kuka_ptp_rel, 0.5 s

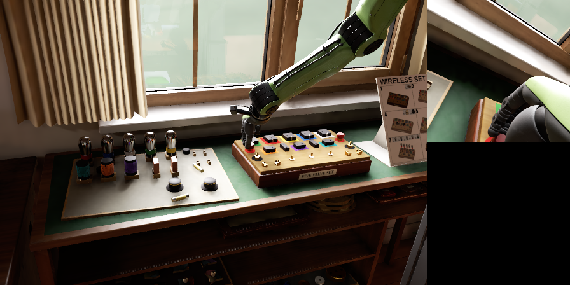R joints -21 39 74 -67 117, 204 -568 80, 0 -6 -100, -29 -95 6, 11, tips 18 35 123, 23 56 123, 8 66 126, -10 42 57. Torso joints 936. Base. Camera 652 376 569, -30 -85 -43, -95 32 3

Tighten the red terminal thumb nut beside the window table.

PTP_REL {A1 0.24, A2 -0.10, A3 -0.05, A4 -0.58, A5 0.34}
GRIP(0.5)
SET_thumb({thumb_x -5.5, thumb_y -5.5, thumb_z 3.7})
SET_index({index_x -0.2, index_y 0.0, index_z -0.2})
SET_middle({middle_x -0.2, middle_y 4.0, middle_z 2.6})
SET_ring({ring_x 0.0, ring_y 1.2, ring_z -1.0})
